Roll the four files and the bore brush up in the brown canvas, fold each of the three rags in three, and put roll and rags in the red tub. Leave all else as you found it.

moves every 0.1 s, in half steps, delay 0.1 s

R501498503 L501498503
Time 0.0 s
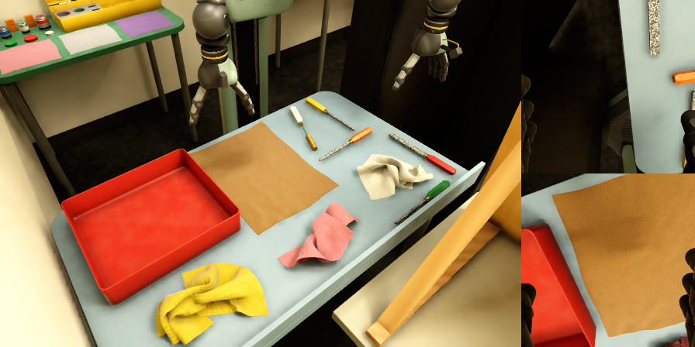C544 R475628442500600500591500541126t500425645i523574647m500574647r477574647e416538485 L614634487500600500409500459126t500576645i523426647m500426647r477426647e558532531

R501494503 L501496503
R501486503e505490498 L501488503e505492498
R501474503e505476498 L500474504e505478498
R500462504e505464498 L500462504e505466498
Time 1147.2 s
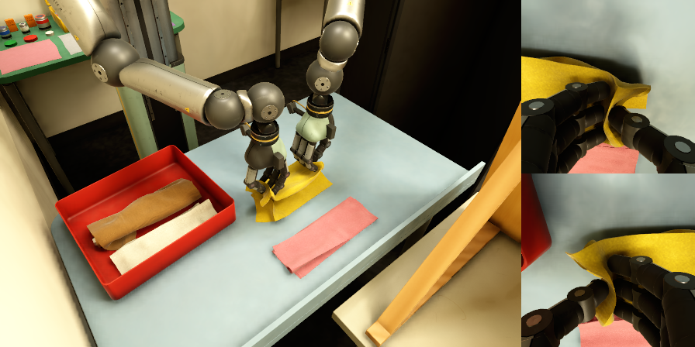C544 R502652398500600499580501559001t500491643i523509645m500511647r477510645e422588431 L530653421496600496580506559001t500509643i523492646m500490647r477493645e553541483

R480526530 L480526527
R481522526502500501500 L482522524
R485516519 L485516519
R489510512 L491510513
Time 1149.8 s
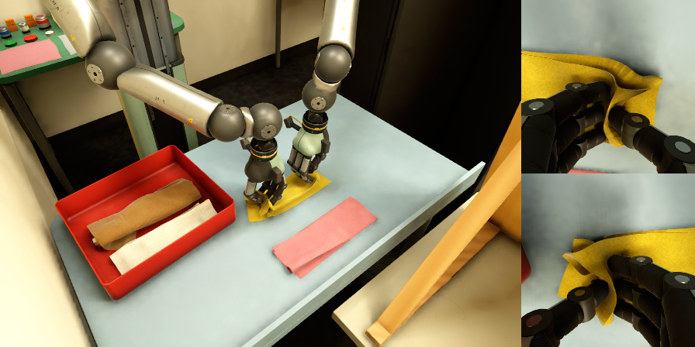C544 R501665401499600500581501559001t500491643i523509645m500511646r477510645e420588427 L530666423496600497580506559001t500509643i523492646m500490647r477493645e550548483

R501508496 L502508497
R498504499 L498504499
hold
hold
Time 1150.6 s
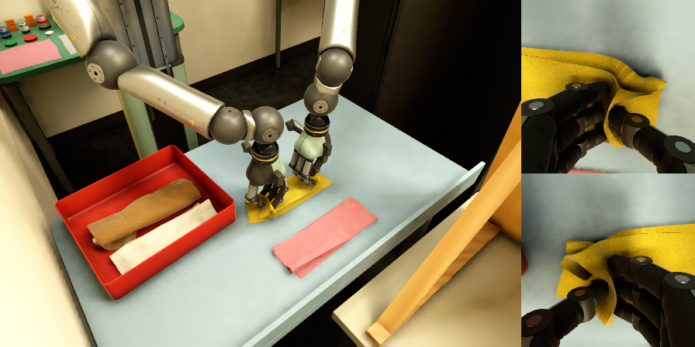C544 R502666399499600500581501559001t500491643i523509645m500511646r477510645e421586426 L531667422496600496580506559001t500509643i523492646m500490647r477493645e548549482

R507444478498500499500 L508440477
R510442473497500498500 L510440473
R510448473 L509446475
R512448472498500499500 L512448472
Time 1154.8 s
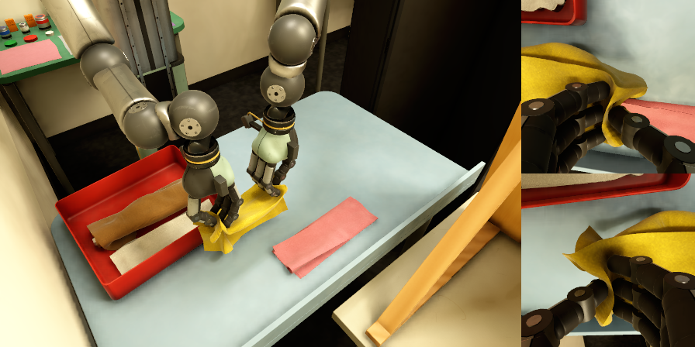C544 R478635362506599491578501563001t500491643i523509645m500511646r477510645e417589427 L505636385493600495578508563001t500509643i523492646m500490647r477493645e528536453

R428500452 L427500454496498502500
R430498454500498500500 L429500455496498502500
R435498457 L433500460
R442500461 L441498466499498502500
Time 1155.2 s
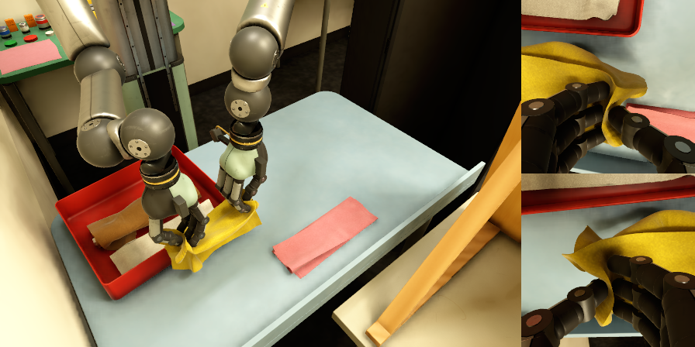C544 R460636350506599492577500564001t500491643i523509645m500511646r477510645e415589425 L488637374491599494576511564001t500509643i523492646m500490647r477493645e512537444

R449500468499498502500 L449498471
R466498480 L464500481e431492485
R477496487 L477500492497500501500e456492490
R491496496 L494496498e476498496
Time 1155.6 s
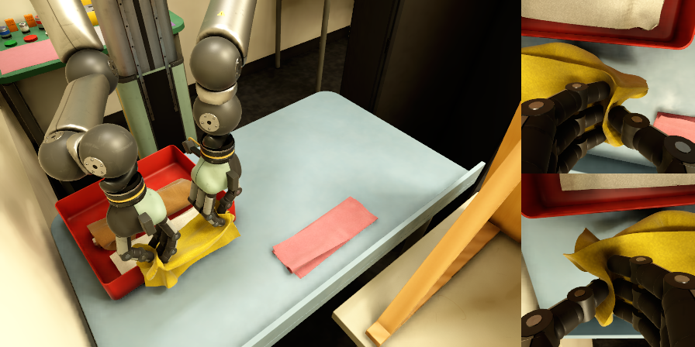C544 R450636343506599492576501565001t500491643i523509645m500511646r477510645e413589421 L477637367491599493576511564001t500509643i523492646m500490647r477493645e494536439

L499496504e487502498
Le494502498
hold
hold
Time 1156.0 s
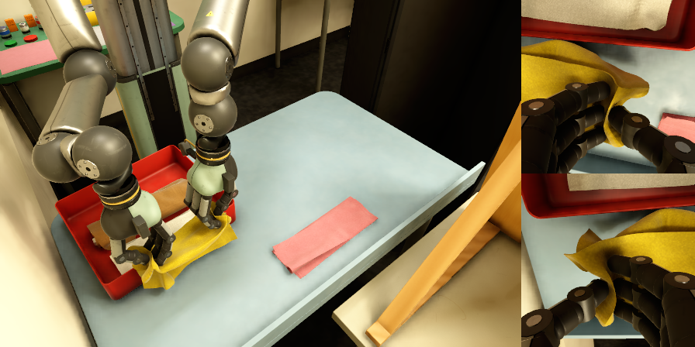C544 R448636341506599492576501565001t500491643i523509645m500511646r477510645e412588420 L475637366490599493576512564001t500509643i523492646m500490647r477493645e492536439

hold
hold
R501496506
L502496508
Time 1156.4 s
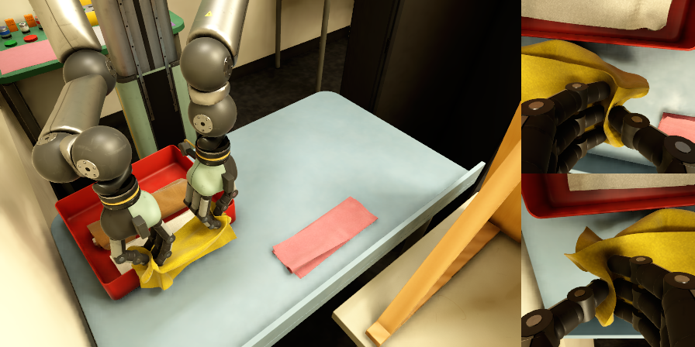C544 R448636341506599492576501565001t500491643i523509645m500511646r477510645e412588420 L475637366490599493576512564001t500509643i523492646m500490647r477493645e492536439

hold
hold
hold
hold
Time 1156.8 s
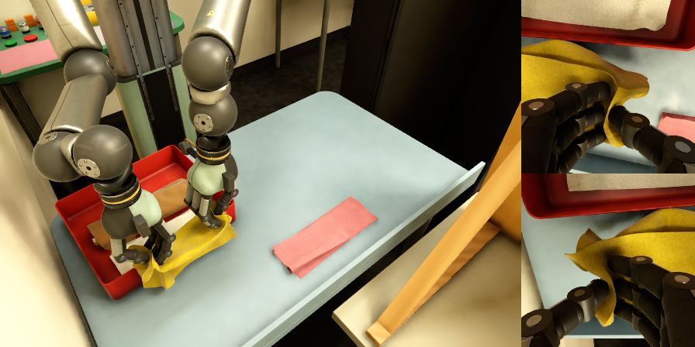C544 R448636342506599492576501565001t500491643i523509645m500511646r477510645e412589421 L475637366490599492576512564001t500509643i523492646m500490647r477493645e493536439

hold
hold
R497498512 L494498516
R488500521 L488500526
R480504534 L480504537
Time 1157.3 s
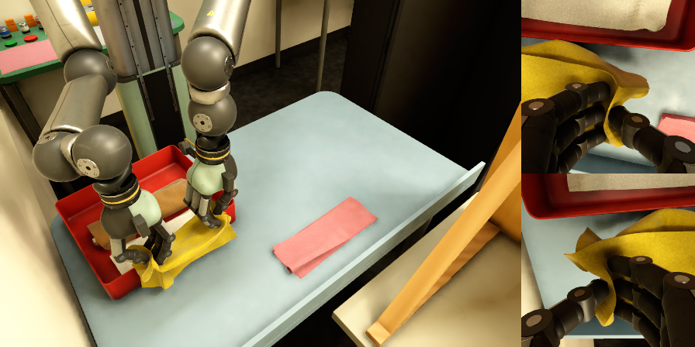C544 R448636342506599492576501565001t500491643i523509645m500511646r477510645e412589421 L475637366491599492576512564001t500509643i523492646m500490647r477493645e495536439

R471504543 L473506544
R466506547e494516549 L469506547
R467508546 L467508546
R470512542 L468512544501500503500
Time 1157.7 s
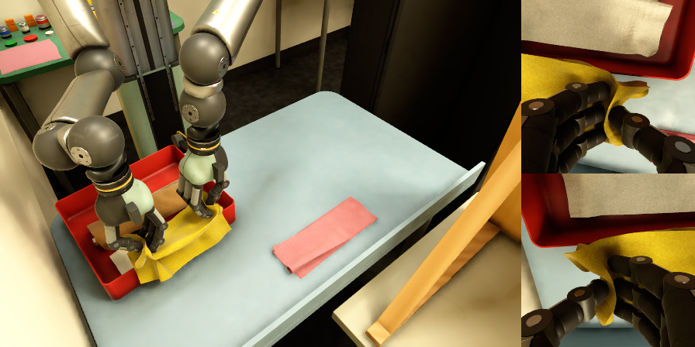C544 R442638350506599491576501565001t500491643i523509645m500511646r477510645e412592431 L469638375491599492576512564001t500509643i523492646m500490647r477493645e505538442

R473514540 L472514542
R473518540502500501500e477512538 L473518540
R475518538e471512536 L475520538499500502500
R477514531502500501500e474510528 L479516532
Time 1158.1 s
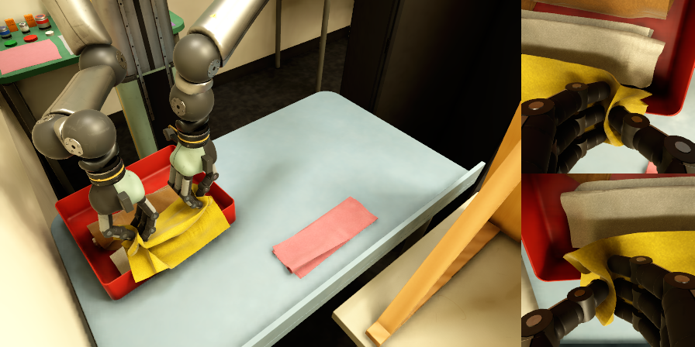C544 R436641359506599492576501565001t500491643i523509645m500511646r477510645e410594441 L463642383489599492575513564001t500509643i523492646m500490647r477493645e509542445

R486510522502500501500e482506517 L487510523499500502500
R494504513e489504505 L494504513
R499500504
hold
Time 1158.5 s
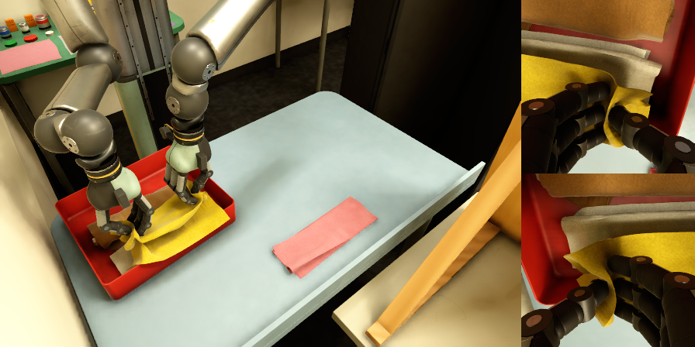C544 R432644363505600493576501565001t500491643i523509645m500511646r477510645e406596446 L460645388489599492575514564001t500509643i523492646m500490647r477493645e511544447

hold
hold
hold
L501498503
L502500501
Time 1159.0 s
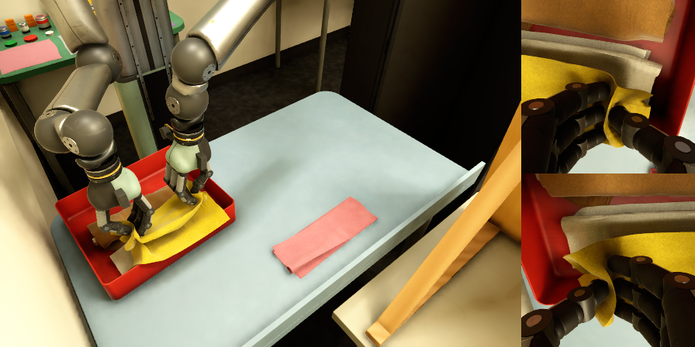C544 R432644363505600493576501565001t500491643i523509645m500511646r477510645e406596446 L459645388488599492575514564001t500509643i523492646m500490647r477493645e511544447

hold
hold
hold
R498500506 L498500506
R493506510 L493506510
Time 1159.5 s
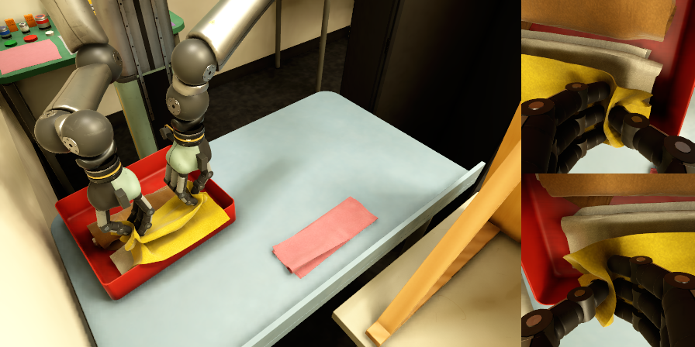C544 R433644363505600493576501565001t500491643i523509645m500511646r477510645e406596446 L460645388488599492575514564001t500509643i523492646m500490647r477493645e510544447

R490512515 L490512515
R487516520502500501500 L487516520497500501500
R485518523 L485518523
R483520525502500501500 L483520525499500502500
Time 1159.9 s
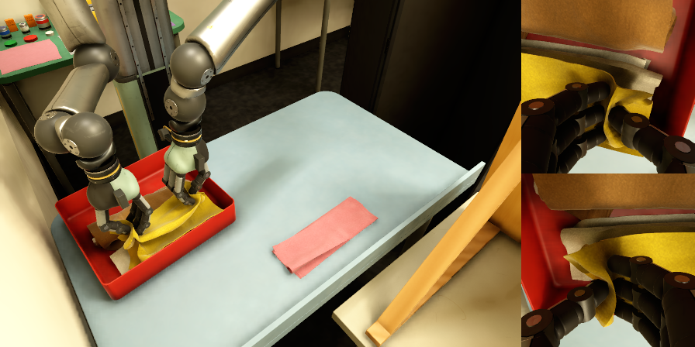C544 R430647366505600494576501565001t500491643i523509645m500511646r477510645e403597449 L457648391488599491575515564001t500509643i523492646m500490647r477493645e510547448

R485520523503500502500 L486522524499500502500
R486520522503500502500 L486522524
R488518518505500503500 L487520520
R488518518505500503500 L488518518
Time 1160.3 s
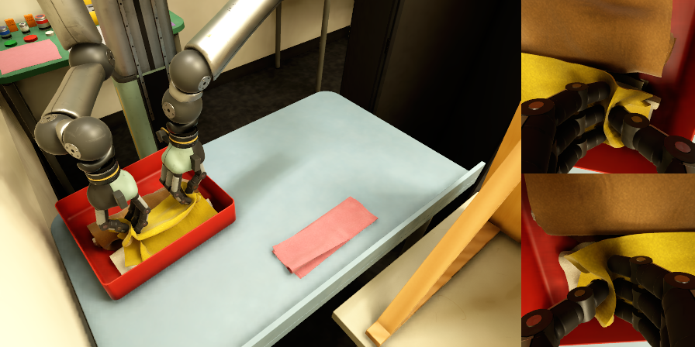C544 R427652371503600496576500565001t500491643i523509645m500511646r477510645e399597452 L454653395488599490575516564001t500509643i523492646m500490647r477493645e510550450

R489516517504500505500 L489516517
R491512513504500505500 L493512514
R497504508503500502500
R499500504
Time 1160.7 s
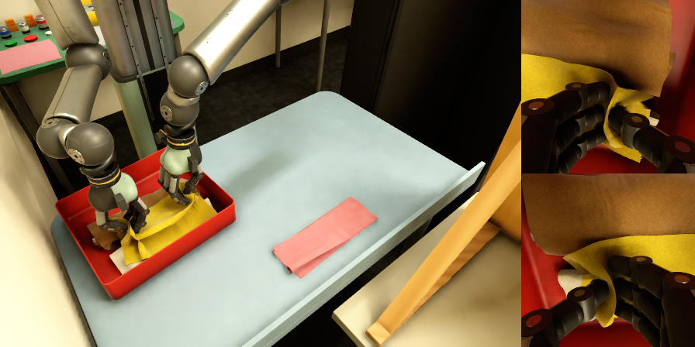C544 R425656373500600499576500565001t500491643i523509645m500511646r477510645e397598452 L452656398488599490575516564001t500509643i523492646m500490647r477493645e510553451

R501498503
hold
hold
R503498499 L501500498
R506498494500502500500 L504500493
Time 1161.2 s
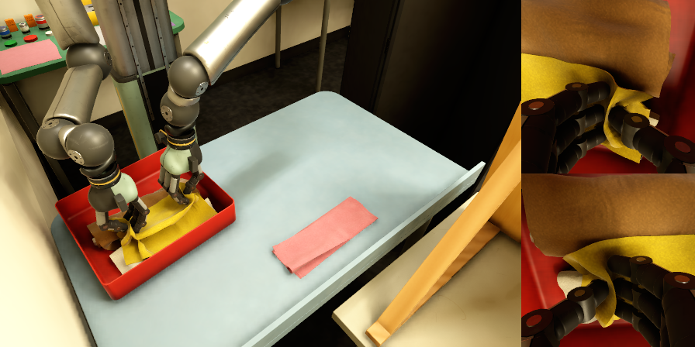C544 R424656374500600500576500565001t500491643i523509645m500511646r477510645e397598452 L452656398487599490575516564001t500509643i523492646m500490647r477493645e510553451

R508500488 L509502489501502498500
R509502487500502500500 L513502484
R512504486 L514502483501502498500e487492491
R513504487 L513502484e486490488
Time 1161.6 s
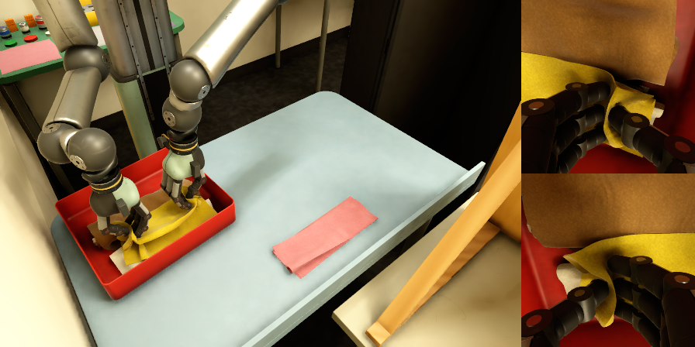C544 R426656371500600500577500564001t500491643i523509645m500511646r477510645e397598449 L454657395488599491576515564001t500509643i523492646m500490647r477493645e508553450

R512506486 L513506484
R511510488 L512512486499500497500
R511514488 L511516488502500497500
R508516488 L511516488502500497500
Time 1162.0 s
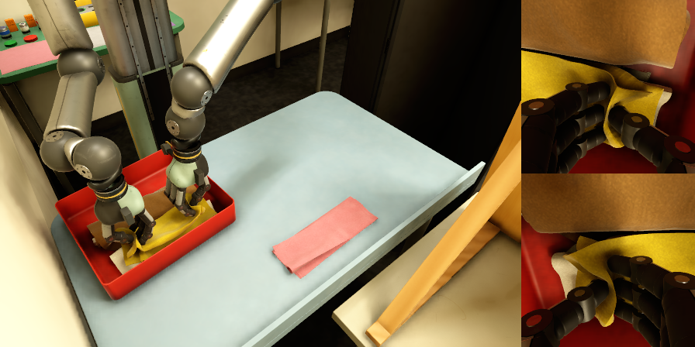C544 R429659367500600500577500564001t500491643i523509645m500511646r477510645e395598444 L456660391490599492576513563001t500509643i523492646m500490647r477493645e504552448

R506514492 L507512490m500503499
R505510496 L506510494499500497500
R503504499
hold
